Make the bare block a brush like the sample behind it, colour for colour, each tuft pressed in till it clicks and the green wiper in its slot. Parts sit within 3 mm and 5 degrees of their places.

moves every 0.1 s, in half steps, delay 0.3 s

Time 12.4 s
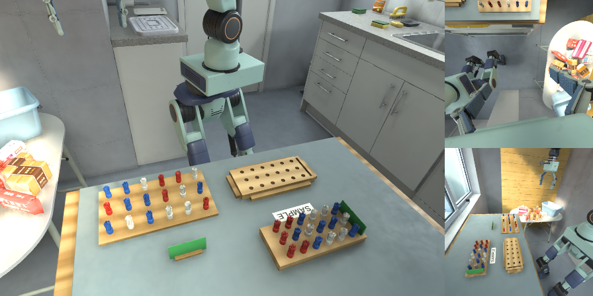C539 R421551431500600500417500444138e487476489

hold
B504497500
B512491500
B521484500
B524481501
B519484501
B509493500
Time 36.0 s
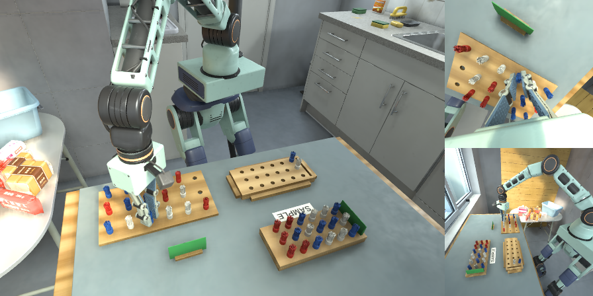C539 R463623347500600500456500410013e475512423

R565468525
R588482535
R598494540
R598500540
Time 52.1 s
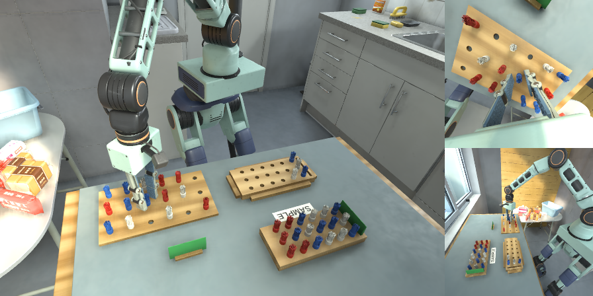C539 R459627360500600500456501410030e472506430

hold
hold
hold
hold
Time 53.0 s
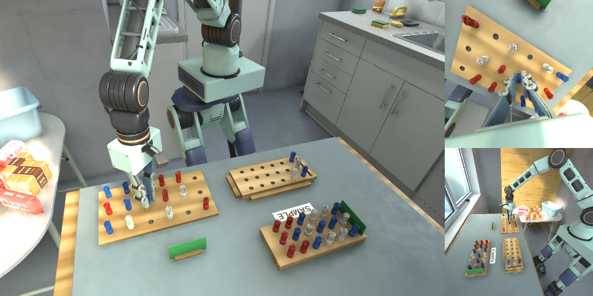C539 R459627360500600500456500410013e473505430

R538454513
R569470522
R593484531
R603494533
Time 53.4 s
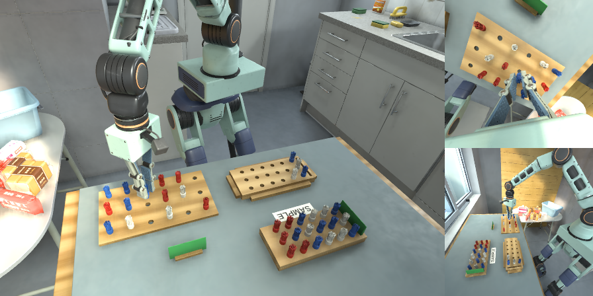C539 R461617361500600499456499410013e476499435

R604498535
R604500535
R604500535e534484514
R603500533
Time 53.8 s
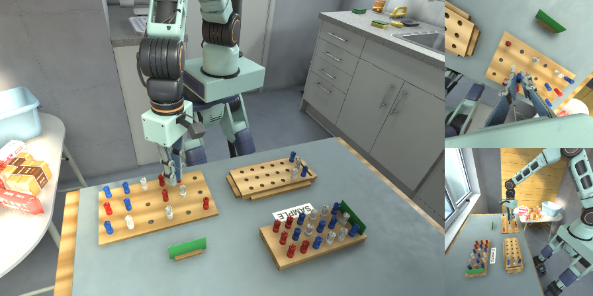C539 R481613367499600499456499410013e486492440

R601500535
R604500535
R604500535
R604500535
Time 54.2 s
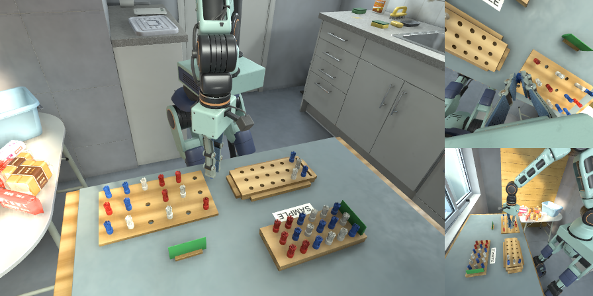C539 R507613376499600499456499410013e495488443

R603500536
R601500535
R600502533
R586504529502500499500
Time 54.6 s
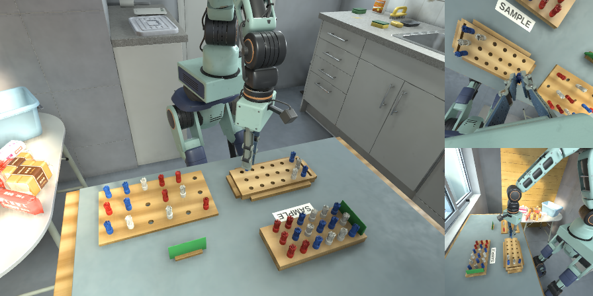C539 R530613383499600499456499410013e504486445

R569508522
R542514515500500497500
R523518507
R510524503
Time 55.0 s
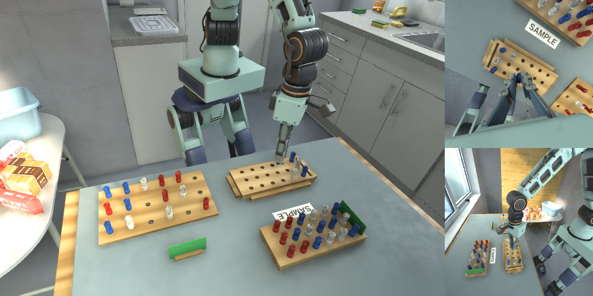C539 R549614389499600500456500410013e513487445

R503530500
R500532500
R500528500
R500522500
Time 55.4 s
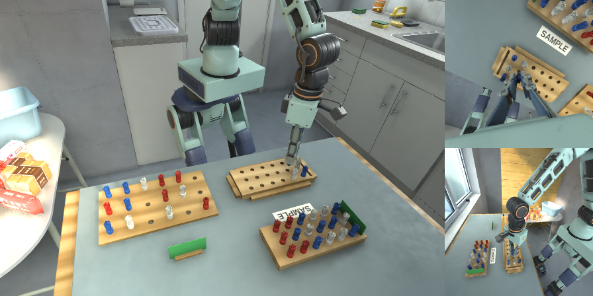C539 R552619390500600500456500410013e515489442

R500516500
R498508501
hold
hold
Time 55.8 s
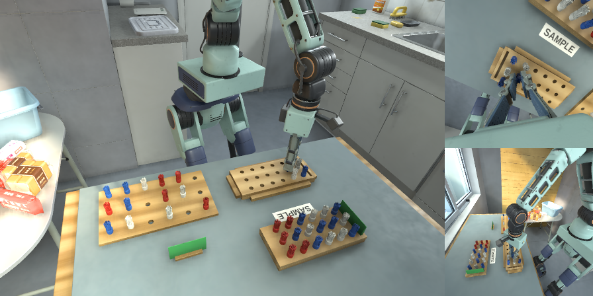C539 R552624390500600500456500410013e516491440

R500516500
R500528500
R500532500
hold
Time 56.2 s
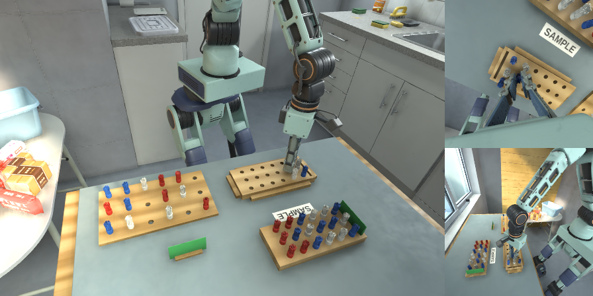C539 R552624390500600500456500410013e516491440

R500520500
R500508500
R500504500
hold
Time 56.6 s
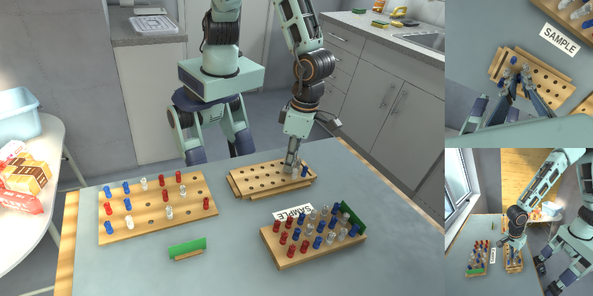C539 R552625390500600500456500410013e516491439

hold
R500504500500500500517
hold
hold
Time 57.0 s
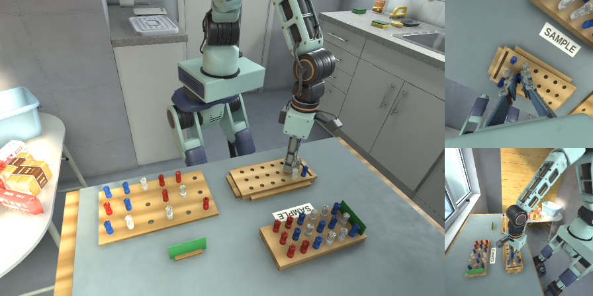C539 R552625390500600500456500410013e516491440

hold
R500484500
R500458500
R489446496
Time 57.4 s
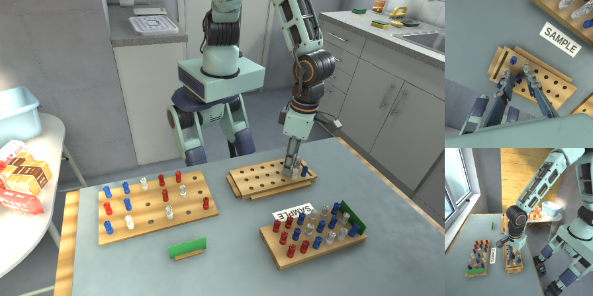C539 R552625390500600500456500410030e516491439

R469456489
R441474480
R415486473
R400494467
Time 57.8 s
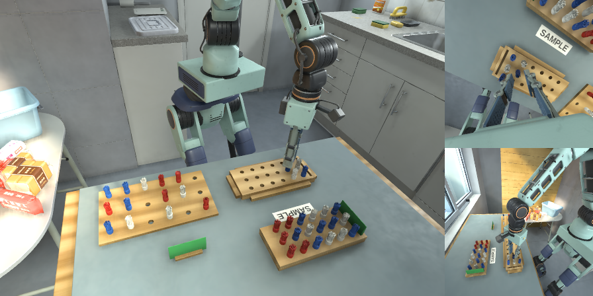C539 R549616389500600500456500410030e513487445

R396500465
R393502465
R394500466
R396500465e453510489
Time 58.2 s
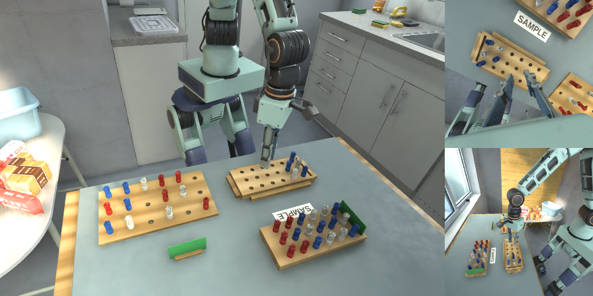C539 R528614383501600500456500410030e504486445

R396500465
R396500465
R396500465
R406506468
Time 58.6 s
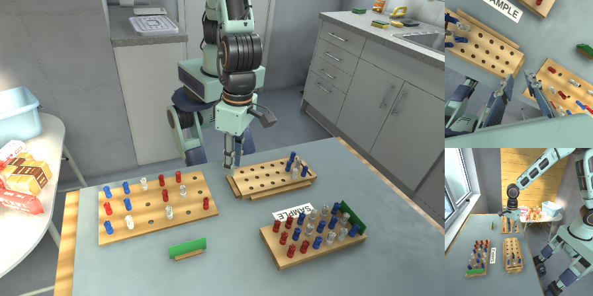C539 R505614375501600500456501410030e494488443

R421516474
R442522482
R466522489
R485516494
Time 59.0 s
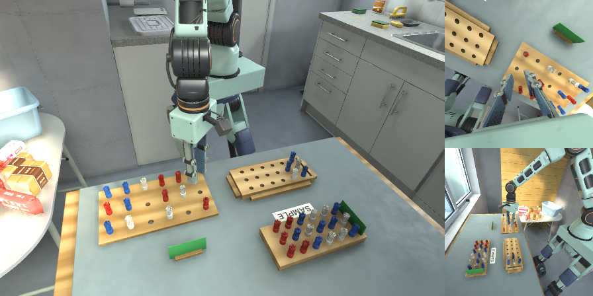C539 R485615369501600500456501410030e485493439

hold
hold
R500500500
R500500500
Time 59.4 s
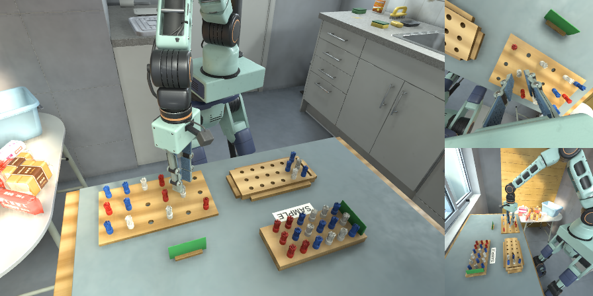C539 R480619367500600500456500410030e483495437

R500512500
R500532500
R500540500
R500532500
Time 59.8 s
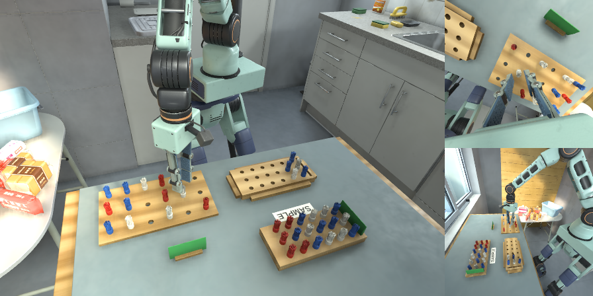C539 R480621367500600500456500410030e483495436

R500518500
R500508500
R500504500
hold
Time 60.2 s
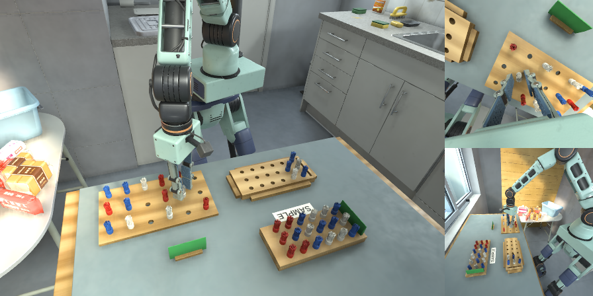C539 R480627367500600500456500410030e482498433

hold
R500500500500500500470
hold
hold
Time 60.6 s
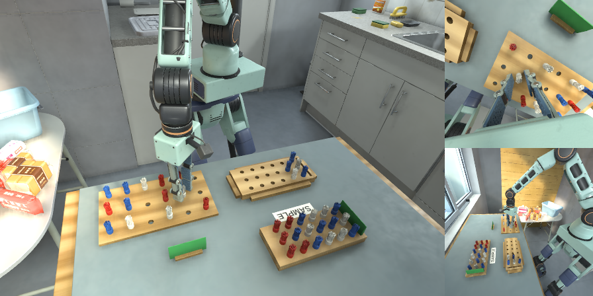C539 R480627367500600500456500410030e482498433

hold
hold
hold
hold
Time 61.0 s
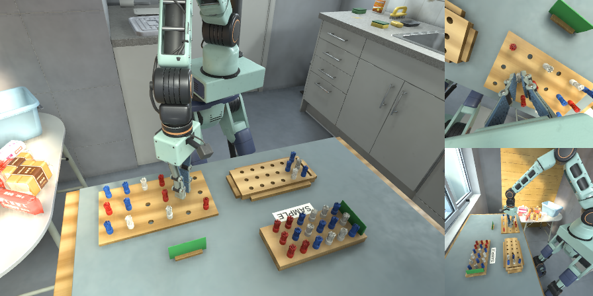C539 R480627367500600500456500410013e482498433

hold
R500470500
R503442500
R519438508
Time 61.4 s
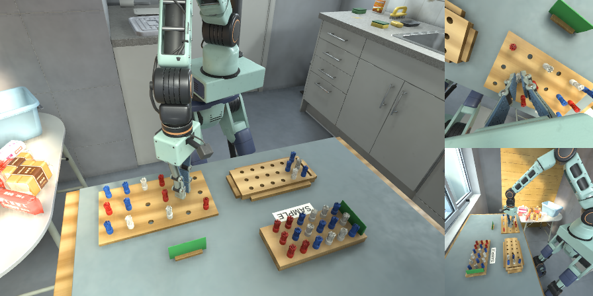C539 R480627367500600500456500410013e482498433

R539454517
R568470531
R589484542
R600494546
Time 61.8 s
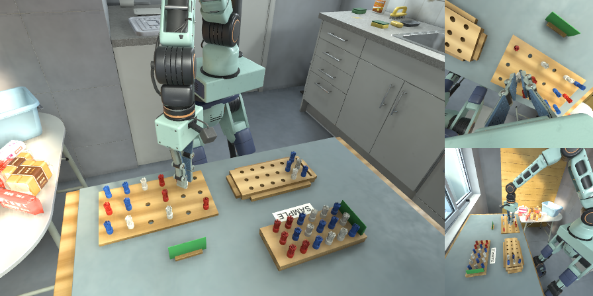C539 R484615369500600500456500410013e485492440

R603500546
R602500545
R600500546
R601500548
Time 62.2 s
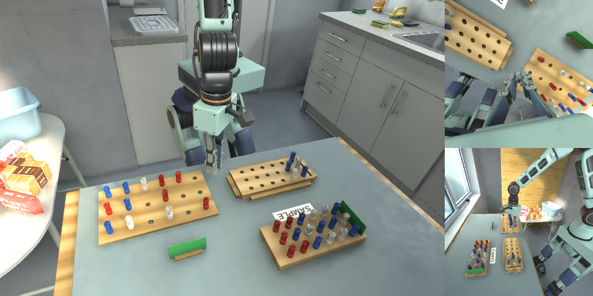C539 R505613378500600500456499410013e495487445

R603500546
R603500546
R597502546
R584504538e524500501
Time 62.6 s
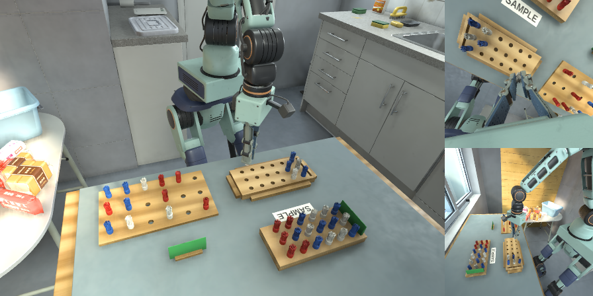C539 R530613390500600500456500410013e504484449

R566508529
R540514519
R524520511
R511526504
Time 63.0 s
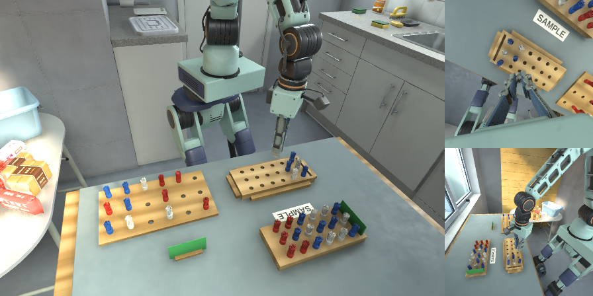C539 R546614397499600500456499410013e511484450

R503530500
R499530498
R499528498
R498524501
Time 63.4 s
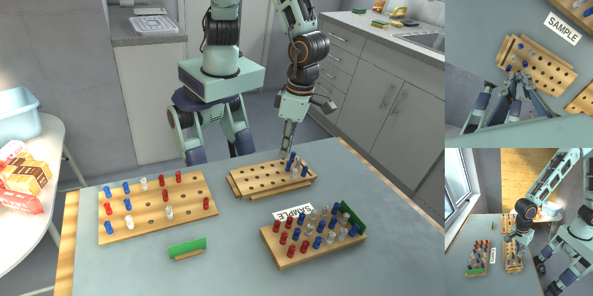C539 R549620398500600500456500410013e513486447

R500516500
R500508500
hold
hold
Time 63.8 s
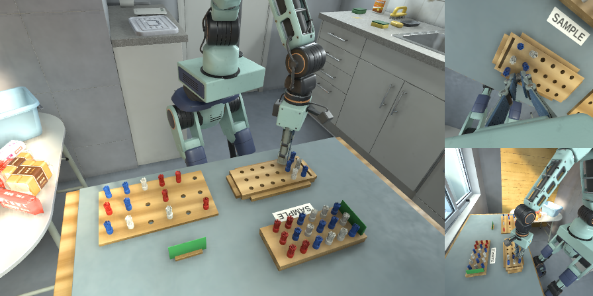C539 R549624398500600500456500410013e514488444

R500518500
R500528500
R500534500
hold
R500520500
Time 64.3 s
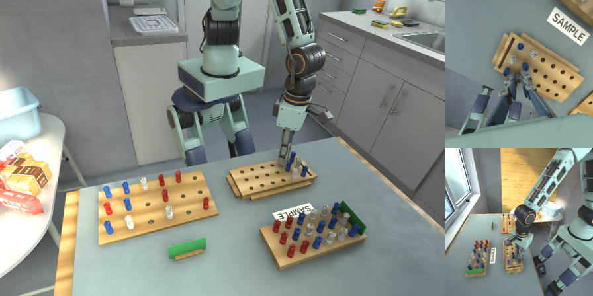C539 R549625398500600499456500410013e514488443

R500508500
R500506500
R500504500
hold
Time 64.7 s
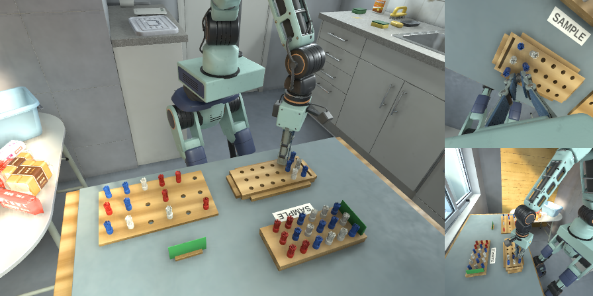C539 R549625398500600500456500410013e514488444

hold
R500504500500500500517
hold
hold
hold
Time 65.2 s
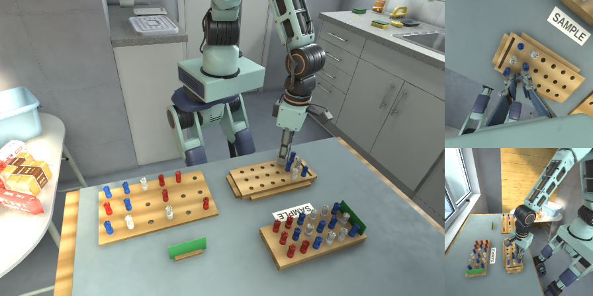C539 R549625398500600500456500410015e514488444

R500500500
hold
R500486500
R500458500
R491446495
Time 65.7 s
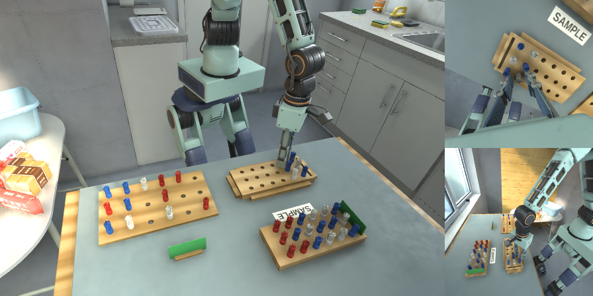C539 R549625398500600500456500410030e514488444

R475456484
R455474469
R435488457
R419494449
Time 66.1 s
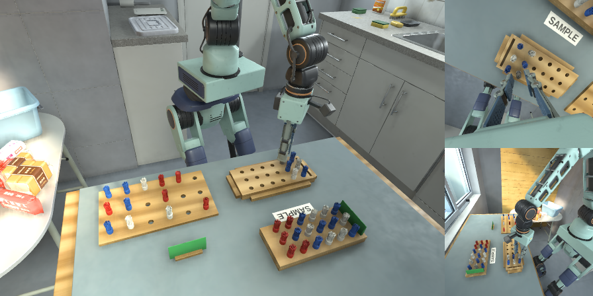C539 R548617397500600499456500410030e511484449

R415498447
R417500446
R417502446
R417500446
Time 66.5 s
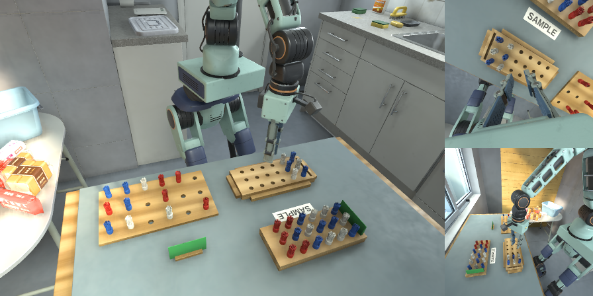C539 R533614388501600500456500410030e504485447

R415500447
R417500446
R419500446
R418500448
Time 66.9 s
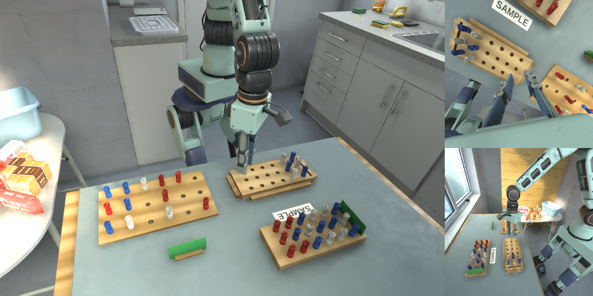C539 R514614376501600500456501410030e497489442

R418500448e461528473
R417500446e459532471
R417500446e462534471
R424506453e468534472
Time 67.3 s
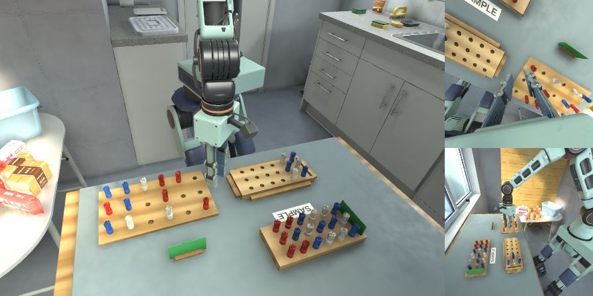C539 R496614365501600500456501410030e488494436

R439516461e475534474
R455522472e480530478
R474522483e488522484
R488514491e495510491
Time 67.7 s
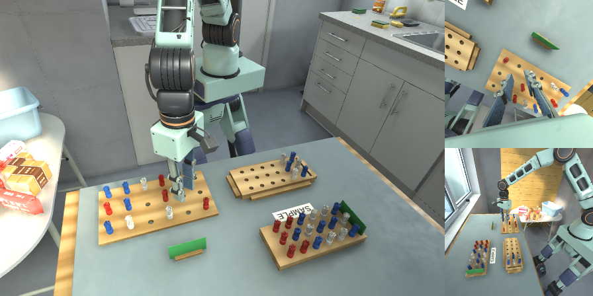C539 R477615353501600501456501410030e481502429

Re500502497
R500502500
hold
hold
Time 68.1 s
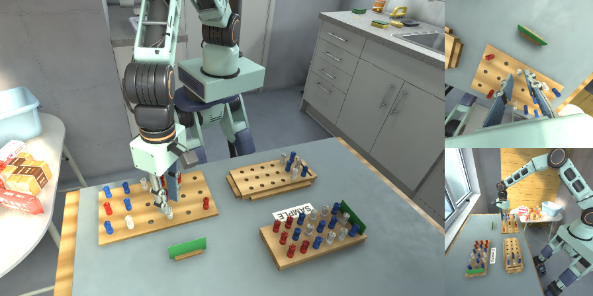C539 R473619351501600500456501410030e479505427

R502520499
R502540499
R500540500
R500526500
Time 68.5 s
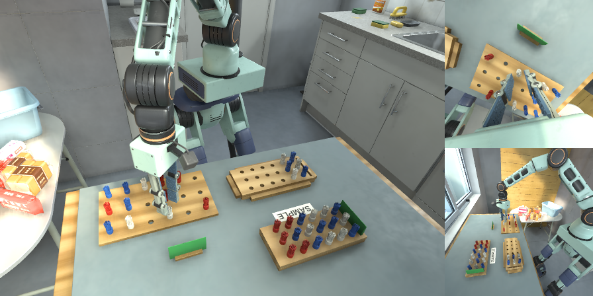C539 R473619351500600500456500410030e479506426

R500512500
R500506500
hold
R500502500500500500470
